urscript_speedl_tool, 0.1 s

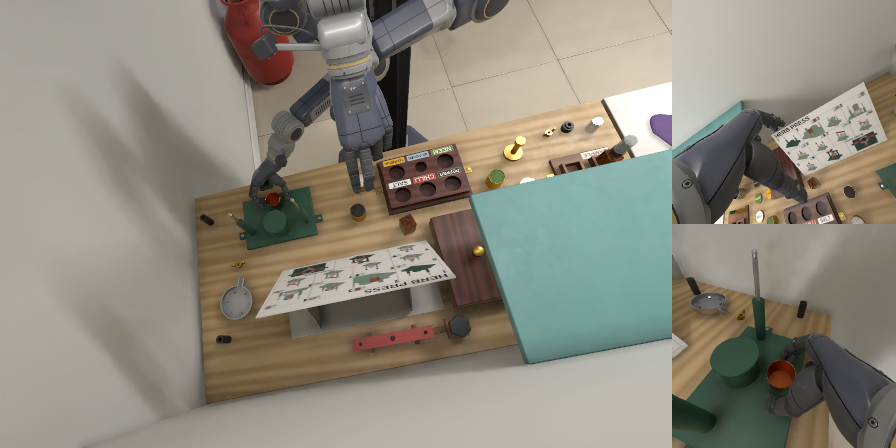R -344 961 406, 10 87 -49, -98 1 -18, 66, tips 15 6 124, 23 88 125, 7 87 125, -10 40 66, -21 39 59. L -53 513 289, -7 100 -1, -23 -1 97, 96, tips 15 12 123, 24 -105 124, 6 -106 125, -10 -40 76, -21 -38 76. Base. Camera 999, -15 94 31, 99 16 0

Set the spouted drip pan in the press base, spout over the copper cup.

speedl(in_tool([0.000, 0.000, 0.000, 0.00, 0.00, 0.00]), a=5) # right
rq_move(79) # right
set_thumb([0.000, 0.000, 0.000]) # right
set_index([0.000, 0.000, 0.000]) # right
set_middle([0.000, 0.000, 0.000]) # right
set_ring([0.000, 0.000, 0.000]) # right
set_little([0.000, 0.000, 0.000]) # right
speedl(in_tool([0.000, 0.000, 0.000, 0.00, 0.00, 0.00]), a=5) # left
rq_move(0) # left
set_thumb([0.000, 0.000, 0.000]) # left
set_index([0.000, 0.000, 0.000]) # left
set_middle([0.000, 0.000, 0.000]) # left
set_ring([0.000, 0.000, 0.000]) # left
set_little([-0.001, -0.012, -0.025]) # left
set_base([0.000, 0.000, 0.00])
